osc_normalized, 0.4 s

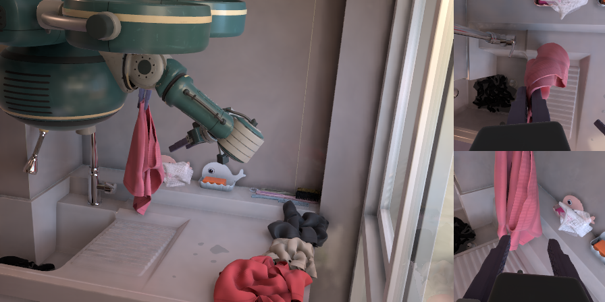R 337 -173 278, 48 70 -53, 82 -57 0, 47. L 386 -37 377, 14 23 -96, 16 -97 -20, 5. Camera -1011 -579 734, 93 19 -31, 22 -97 6

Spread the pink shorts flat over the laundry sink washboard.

[0.000, 0.000, 0.000, 0.000, 0.000, 0.000, -0.18, -0.050, -0.023, -0.002, -0.298, 0.291, 0.034, 1.00]
